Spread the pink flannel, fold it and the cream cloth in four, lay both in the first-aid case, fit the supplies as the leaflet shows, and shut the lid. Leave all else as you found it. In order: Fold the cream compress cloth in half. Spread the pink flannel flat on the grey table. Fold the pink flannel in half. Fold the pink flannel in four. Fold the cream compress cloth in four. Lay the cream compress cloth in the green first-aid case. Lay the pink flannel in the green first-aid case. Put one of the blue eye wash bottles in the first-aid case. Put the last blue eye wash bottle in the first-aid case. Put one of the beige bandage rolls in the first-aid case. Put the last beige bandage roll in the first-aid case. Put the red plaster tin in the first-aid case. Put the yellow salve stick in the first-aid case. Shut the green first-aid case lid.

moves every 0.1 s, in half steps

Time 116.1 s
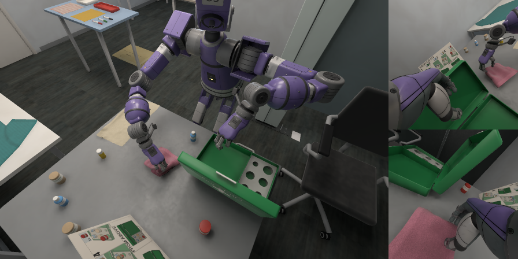C552 R455706355500600500567500425040t515519624i524574626m506574626r490540566e427646443 L529646350500600500573500569039t515480624i524426626m506426625r490460566e620604384

R447504495500534500500
R447502497500534500500
R447502497500534500500
R447504495500534500500
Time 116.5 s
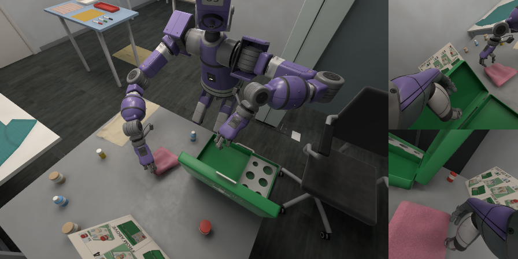C552 R444707354500600500546500411040t515519624i524574626m506574626r490540566e424645446 L529646350500600500573500569039t515480624i524426626m506426625r490460566e620604384

R445506495500536500500
R447504497500536500500
R449504496500534500500
R447504497500534502500
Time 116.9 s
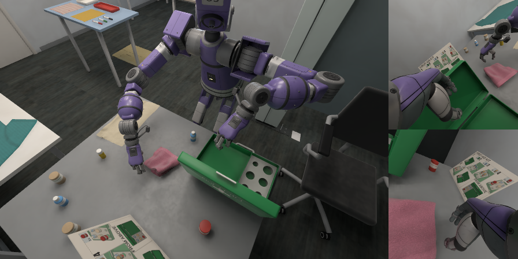C552 R431708353501600500517500402040t515519624i524574626m506574626r490540566e422645449 L529646350500600500573500569039t515480624i524426626m506426625r490460566e620604384

R447504497500534502500
R445504495498536500500
R447504495498534500500
R453504496500530502500
